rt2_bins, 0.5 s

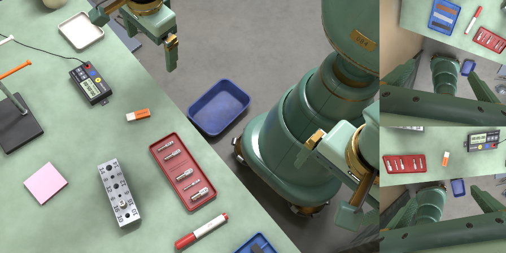R 496 -280 262, 0 0 -100, 0 -100 0, 110. L 499 145 323, 0 0 -100, 0 -100 0, 110. Camera 758 107 837, -31 -32 -90, -72 69 0

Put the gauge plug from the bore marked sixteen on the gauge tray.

0 128 128 128 128 128 128 0 128 128 128 128 128 128 0
